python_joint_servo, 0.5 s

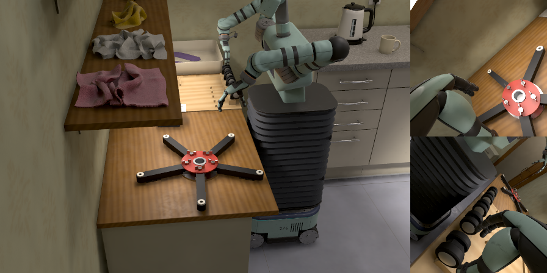R joints 98 129 -121 117 158 -74 -91, 254 -441 118, 8 1 -100, 0 100 1, 58, tips 13 4 105, 20 75 105, 6 75 105. L joints 63 141 -57 125 -82 51 -172, 361 468 311, 0 0 -100, -98 -18 0, 81, tips 13 10 103, 18 -89 104, 3 -90 105. Torso joints 214. Base. Camera 614 1948 1123, -8 -84 -54, -99 10 0
right.servo_j([1.713, 2.259, -2.113, 2.040, 2.749, -1.283, -1.589])
right.gripper.move(0.058)
right.move_thumb(0.013, 0.004, 0.105)
right.move_index(0.020, 0.075, 0.105)
right.move_middle(0.006, 0.075, 0.105)
left.servo_j([1.099, 2.469, -0.994, 2.181, -1.434, 0.891, -3.001])
left.gripper.move(0.081)
left.move_thumb(0.013, 0.010, 0.103)
left.move_index(0.018, -0.089, 0.104)
left.move_middle(0.003, -0.090, 0.105)
torso.move(0.214)
base.move(0.000, 0.000, 0.000)

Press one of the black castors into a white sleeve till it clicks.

right.servo_j([1.707, 2.242, -2.132, 2.047, 2.715, -1.241, -1.604])
right.move_thumb(0.013, 0.005, 0.105)
left.move_middle(0.003, -0.089, 0.105)
